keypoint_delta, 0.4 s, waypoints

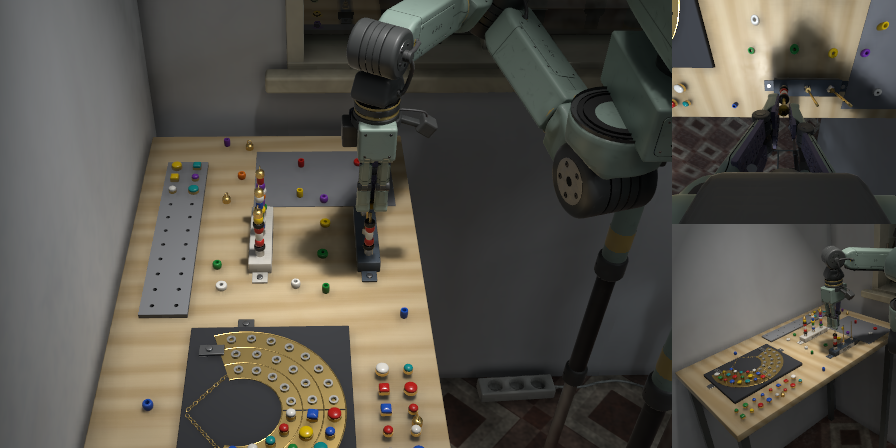R 66 795 992, 0 100 0, -4 0 100, 12. Camera 1731, 1 65 76, 100 -2 0

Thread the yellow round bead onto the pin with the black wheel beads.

R499505500499500512500500488
